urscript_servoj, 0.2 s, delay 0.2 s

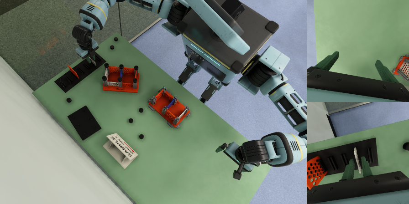R joints 135 74 -119 91 -85 78 -74, 480 -513 39, -1 0 -100, -100 0 1, 22. L joints 128 73 -89 113 97 -98 41, 439 385 152, 0 0 -100, 0 -100 0, 110. Torso joints 397. Base. Camera 799 163 1028, -34 -21 -91, -67 74 8
servoj([2.3511, 1.2846, -2.0725, 1.5840, -1.4856, 1.3626, -1.3001]) # right
rq_move(204) # right
servoj([2.2334, 1.2730, -1.5616, 1.9773, 1.6937, -1.7162, 0.7145]) # left
rq_move(0) # left
set_torso([0.397])
set_base([0.000, 0.000, 0.0000])

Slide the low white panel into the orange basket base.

servoj([2.3441, 1.2841, -2.0734, 1.5832, -1.4877, 1.3540, -1.3005]) # right
rq_move(255) # right
set_base([0.000, 0.000, 0.0001])
